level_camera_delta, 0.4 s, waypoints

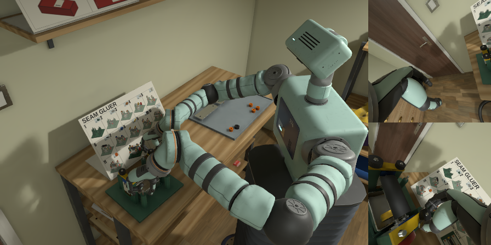R -139 835 895, 0 100 -1, -94 0 34, 31, tips 12 18 104, 20 61 105, 5 61 105. L -118 646 525, 0 100 0, 100 0 4, 21, tips 13 -16 104, 13 -62 105, 5 -37 62. Base. Camera 992, 0 61 79, 100 0 0

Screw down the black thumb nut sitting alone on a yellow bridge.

R500500501501456501499t501501500i500500500m500500500 L500500501500500500499t500500500i500500500m500500500 B500500500
